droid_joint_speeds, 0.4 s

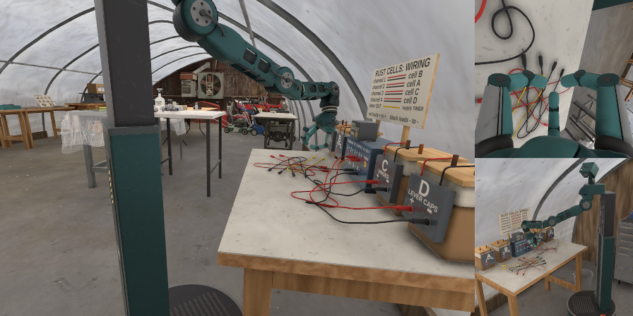R joints 4 58 34 -20 -102 -130, 551 -31 136, -52 27 -81, -32 82 48, 25, tips 0 -21 136, 18 11 137, -18 10 137. Torso joints 701. Base. Camera -213 -694 327, 52 82 -25, 84 -53 2

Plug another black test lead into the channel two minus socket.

[-0.35, -0.20, 0.23, -0.40, 0.43, -0.77, 0.83, 0.000, 0.000, 0.000, 0.000, 0.000, 0.000, 0.000, 0.000, 0.000, 0.000, 0.000, 0.000, 0.000]
